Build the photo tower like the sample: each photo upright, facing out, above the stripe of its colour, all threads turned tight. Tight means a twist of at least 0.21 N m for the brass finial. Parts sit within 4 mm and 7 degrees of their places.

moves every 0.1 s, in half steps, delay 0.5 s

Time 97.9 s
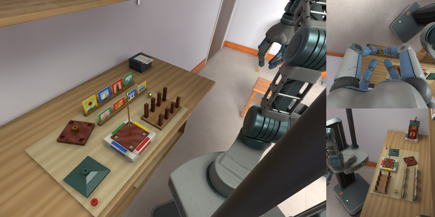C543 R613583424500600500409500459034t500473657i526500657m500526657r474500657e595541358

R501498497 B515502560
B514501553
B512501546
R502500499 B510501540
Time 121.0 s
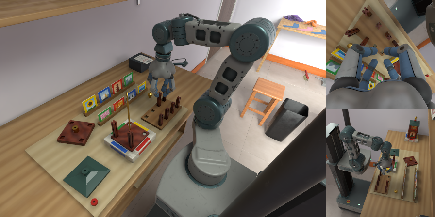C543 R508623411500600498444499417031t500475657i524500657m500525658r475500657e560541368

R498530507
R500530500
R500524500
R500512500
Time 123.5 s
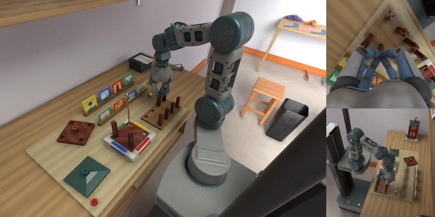C543 R508636423500600500444500417010t500486657i515500657m500515657r486500656e553541376

R453482437e504500488
R444480423
R442478418t500514492i478500487m500478487r519500488
R439478417t500516491i475500485m500475485r522500486
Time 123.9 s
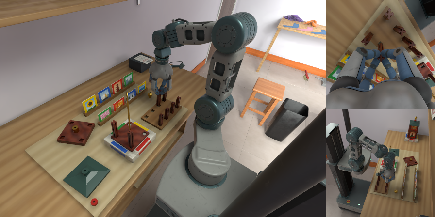C543 R506632422500600500444500417010t500486657i515500657m500515657r486500656e554541373

R439482417t500518490i473500483m501472483r525500484
R441484420i472500482m501471482r526500483
R444488430
R452490439t500518489m501471481
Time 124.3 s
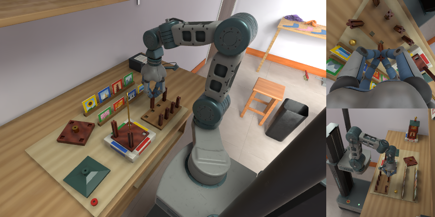C543 R496628408500600500444500417010t500486657i515500657m500515657r486500656e554541370

R461492451t500516491i476500485m501475485r522500486
R470494462t500513493i480500488m501479488r518500489
R482498477m501479488
R490504487m501479488
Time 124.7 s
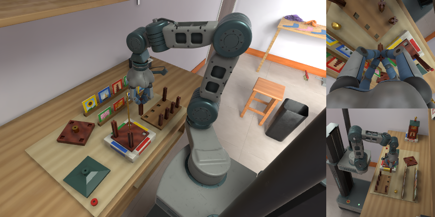C543 R483624391500600501444501417009t500486657i515500657m500514657r486500656e549541369

R496508495m501479488
R497510499
R500508500
hold
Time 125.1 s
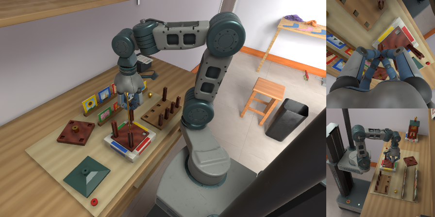C543 R476622381500600500444500417010t500486657i515500657m500515657r486500656e545541369

hold
hold
hold
R500502500
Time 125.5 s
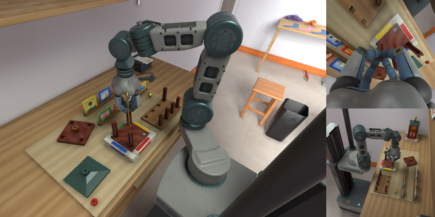C543 R475624380500600500444500417010t500486657i515500657m500515657r486500656e544541369

R500504500500502500500
R499506498
R499508498
R499510498
R500510500
R500510500
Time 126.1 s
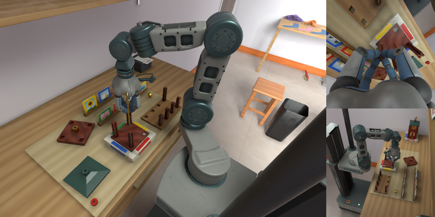C543 R475625380500600500444500417010t500486657i515500657m500515657r486500656e544541369

R500510500
R500508500
hold
hold
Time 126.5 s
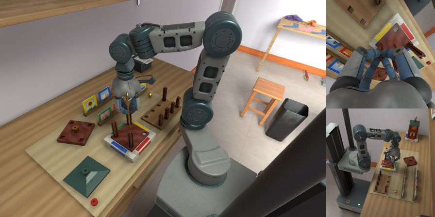C543 R475627380500600500443500418010t500486657i515500657m500515657r486500656e543541369

Rt500510495i484500492m501484491r514500492
Rt500503499i495500498m500495498r504500498
Rt500499500i501500500m500501500r499500500
Rt500497500i503500500m500503500r497500500
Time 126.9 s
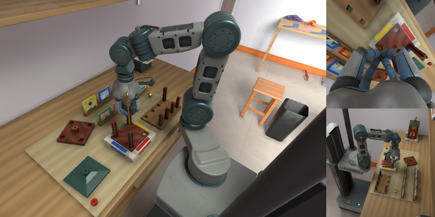C543 R475628380500600500443500418010t500486657i515500657m500515657r486500656e543541369

Rt500495500i505500500m500506500r495500500
Rt500491499i509500499m500509499r490500500
Rt500492500i507500500m500507500r492500501
Rt500495500r495500501
R500496500t500499501m500501500
R500480500
R503464501
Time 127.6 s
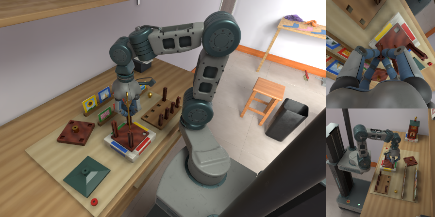C543 R475628380500600500443500418019t500482657i519500657m500519658r482500656e543541369

R507458508
R514462520
R531474541
R546482561
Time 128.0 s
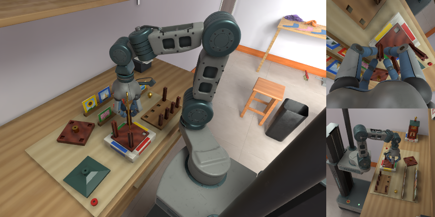C543 R475627380500600500443500418030t500475657i525500657m500524657r475500657e543541369

R559492578
R564500585
R565510588
R565514588502498499500
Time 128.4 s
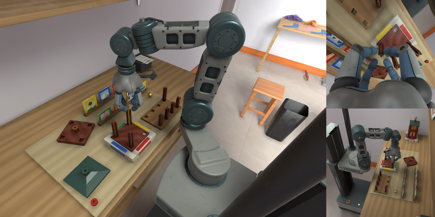C543 R477619383500600500443500418030t500476658i525500657m500524657r475500657e548541369

R563520589
R562524587
R560528586
R557528579
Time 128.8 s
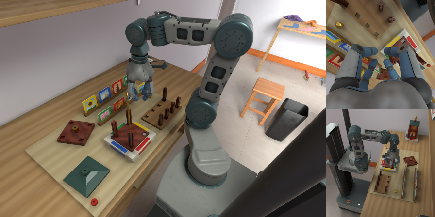C543 R489618399500600499443499418030t500476658i525500657m500524657r475500657e554541369

R549526569
R542524557
R530522544
R523522530
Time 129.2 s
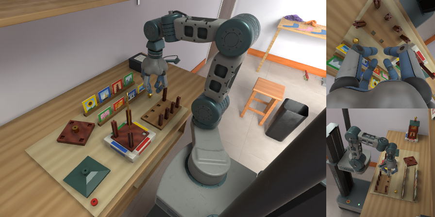C543 R505624420500600500444500417030t500476658i525500657m500524657r475500657e555541372

R511526517
R504532505
R500530500
R500524500500500500500
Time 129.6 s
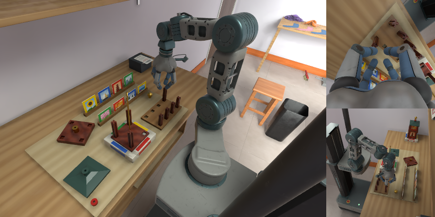C543 R514629432500600500444500417030t500476658i525500657m500524657r475500657e555541377

R500514500
hold
hold
Rt500501500i499500500m500499500r501500500
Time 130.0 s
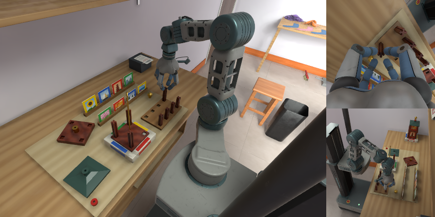C543 R515634434500600500444500417030t500476658i525500657m500524657r475500657e554542380

Rt500505500i496500500m500495500r505500500
Rt500505500
Rt500505500i496500500m500495500r505500500
Rt500505500i496500500m500495500r505500500
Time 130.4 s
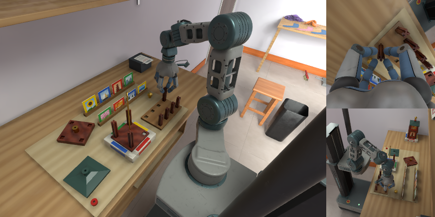C543 R515637434500600500444500417030t500476658i525500657m500524657r475500657e553542381

Rt500505500i496500500m500495500r505500500
Rt500505500i496500500m500495500r505500500
Ri496500500m500498500r505500500
Rt500500499i495500501m500500499r505500500
Rt500506497i494500497m500492496r507500496
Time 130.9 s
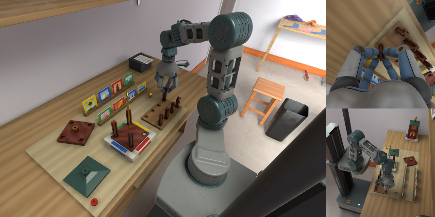C543 R515637434500600500444500417019t500481658i521500657m500519657r480500658e553542381

Rt500513493i483500490m500481490r517500490
Rt500520489i474500482m500471483r527500482
Rt500520488i472500481m500470481r528500481
R500490500i473500482
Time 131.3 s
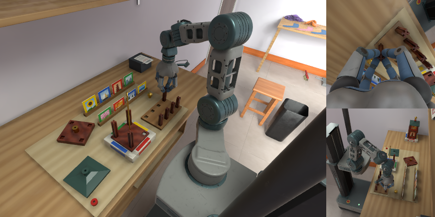C543 R515637434500600500444500417013t500485658i517500658m500517658r485500658e553542381

R500478500
R498474494t500519489
R496480489
R490486474e514498486
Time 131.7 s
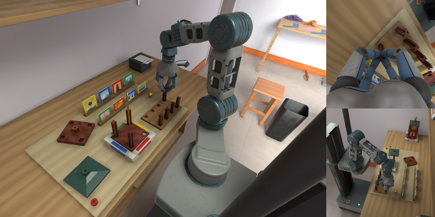C543 R515637434500600500444500417009t500486657i515500657m500515657r486500657e553542381

R483488453
R478486429
R470482409
R467482399
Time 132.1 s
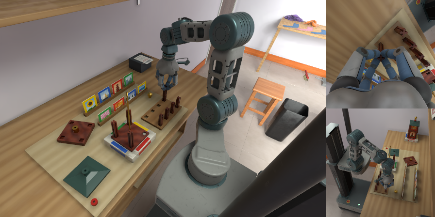C543 R515632433500600500444500417009t500487657i515500657m500515657r486500657e554542379

R467484399
R465484402
R466484404
R465486402
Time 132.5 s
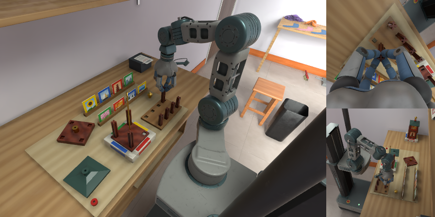C543 R511630422500600500444500417009t500487657i515500657m500515657r486500657e559541371

R464486398
R465488402
R469488411
R473492427
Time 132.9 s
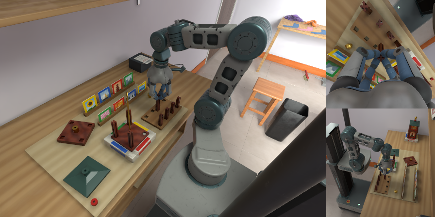C543 R504626401500600501444501417009t500487657i515500657m500515657r486500657e565542365

R478494440
R485496456
R489500472
R494506485
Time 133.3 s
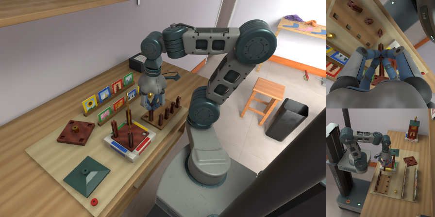C543 R496623379500600501444501417009t500487657i515500657m500515657r486500657e566544368

R498510494
R500510500
hold
R500502500
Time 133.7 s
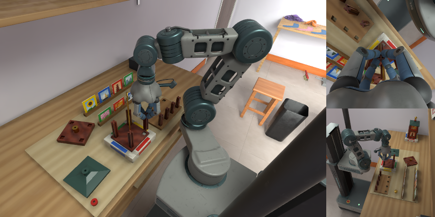C543 R493622370500600501444501417009t500487657i515500657m500515657r486500657e564544370

hold
hold
hold
R498502501m499472482r528500480
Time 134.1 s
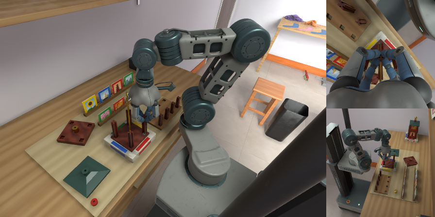C543 R492624368500600500444500417009t500487657i515500657m500515657r486500657e563544370

R498504501
R498504501
R498502501
R498504501
R500508500
R500510500
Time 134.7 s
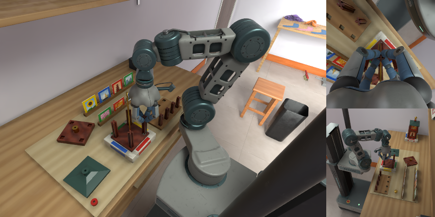C543 R492625369500600500444500417009t500487657i515500657m500515657r487500657e563544370

R500510500
R500508500
R500508500
R500506500
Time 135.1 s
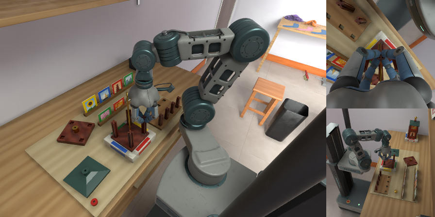C543 R492626369500600500444500417009t500487657i515500657m500515657r487500657e562544370

hold
hold
Rt500517490i474500483m499473483r527500482
Rt500508496i487500493m500486493r514500493
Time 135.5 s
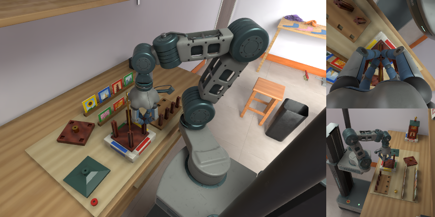C543 R492628369500600500444500417009t500487657i515500657m500515657r486500657e561544370

Rt500499500i501500500m500501500r499500500
Rt500498500i502500500m500502500r498500500
Rt500496500i504500500m500504500r496500500
Rt500491500i509500500m500508500r491500500
Rt500490500i509500500m500509500r490500500
Rt500494500i505500500m500506500r493500500
Rm500502500r497500500
R500488500
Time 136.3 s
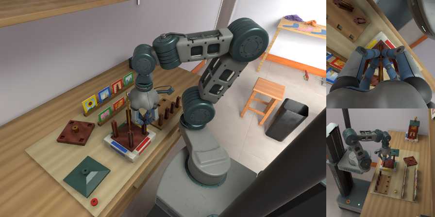C543 R492628369500600500444500417015t500484657i518500657m500517657r484500657e561544370

R500470500
R502464499
R500468500
R500480500
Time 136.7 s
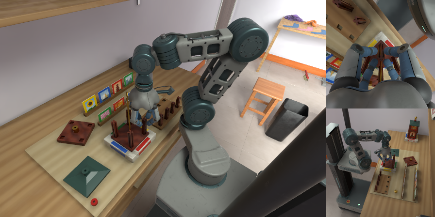C543 R492628369500600500444500417031t500475657i525500657m500525657r475500657e561544370

hold
hold
R500500500
hold
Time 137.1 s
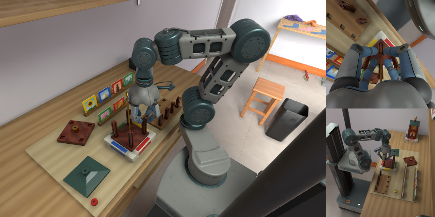C543 R492621369500600500444500417030t500475657i525500657m500525657r475500657e563544370

Rt500507500i505500499m500495500r495500499
Ri509500501r492500501
Ri512500503m500495500r488500503
Ri512500503m500496500r488500503
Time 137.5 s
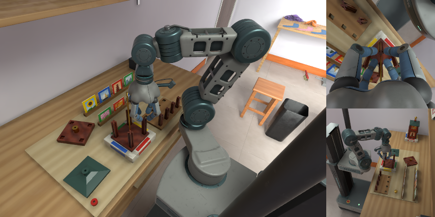C543 R492621369500600500444500417030t500475657i525500657m500525657r475500657e563544370

Ri512500502r488500502
Ri512500502r488500502
Ri512500501r488500501
Ri512500501r488500501
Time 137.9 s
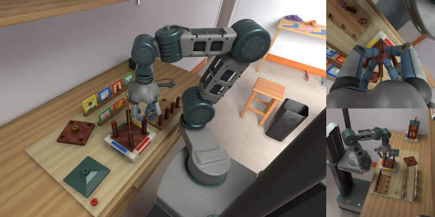C543 R492621369500600500444500417019t500482657i534500659m500520657r466500659e563544370

Ri513500501r487500501
Ri513500500r487500500
Ri513500500r487500500
Ri513500499r487500499
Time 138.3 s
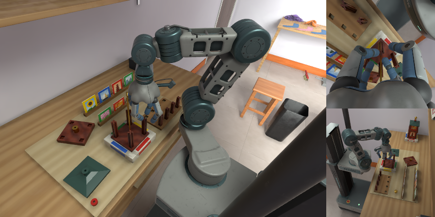C543 R492621369500600500444500417017t500482657i547500661m500518657r453500661e563544370

Ri513500499r487500499
Ri513500498r487500498
R503496507500502500500i513500498r487500498
R507492519500508500500i513500497r487500497
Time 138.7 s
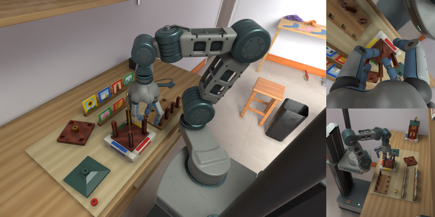C543 R492621369500600500444500417017t500482657i562500661m500518657r438500661e563544370

R511486539500518500500i512500497r487500497
R515482559500528500500i512500496r488500496
R515480580500538500500i512500496r488500496
R509480593500546500500i512500495r488500495
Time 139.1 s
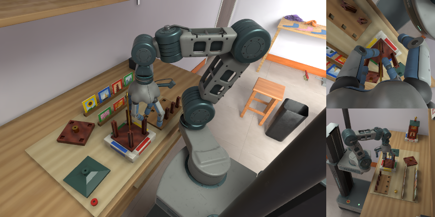C543 R492620370500600500443500418017t500482657i577500659m500518657r423500660e563544370

R497484600502554499500i512500495r488500495
R483490599502558499500i512500494r488500494
R469496596502560499500i512500494r488500494e438488527
R455504593502562499500i510500494r489500493
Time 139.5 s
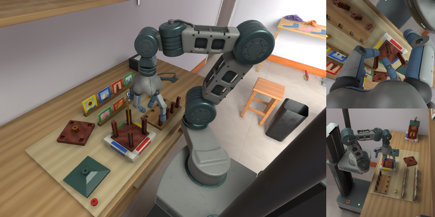C543 R495617381500600499429500430017t500482657i589500656m500518657r411500656e565544366

R445512590502564499500i508500496r491500495
R436518588503564501500i506500497r493500496
R436524588503562501500
R438528589503560501500i504500498r496500498
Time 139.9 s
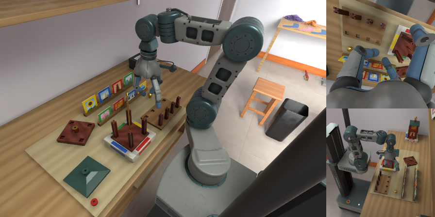C543 R492614401500600499407500464017t500482657i603500649m500518657r397500650e555541368

R441530590503556501500i504500498r496500498
R446532592503550501500
R455532598503544501500i504500498r496500498
R461532602503540501500i504500498r496500498
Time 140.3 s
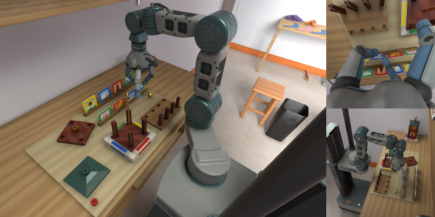C543 R481618420501600499400501509017t500482657i611500645m500518657r388500645e537542378

R468532599503528501500i504500498r496500497
R477530595503514501500i504500497r496500497
R484526586501504502500i504500496r496500496
R490520573i504500496r497500497
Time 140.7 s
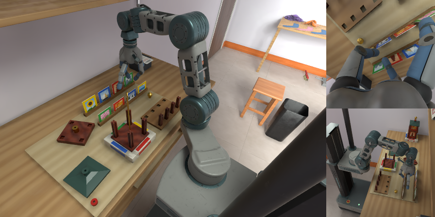C543 R470624440501600499410501545017t500482657i616500643m500518657r383500643e521548391

R494516556501500502500i503500497
R497512540501500502500i503500498r497500498
R500516526499500503500
R500524511i503500497
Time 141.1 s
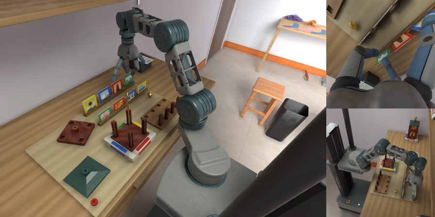C543 R466630460500600499417501556017t500482657i620500640m500518657r380500640e511560405

R499528503i503500497r497500497
R500526500r497500497
R500520500499500503500i503500497
Rr497500497
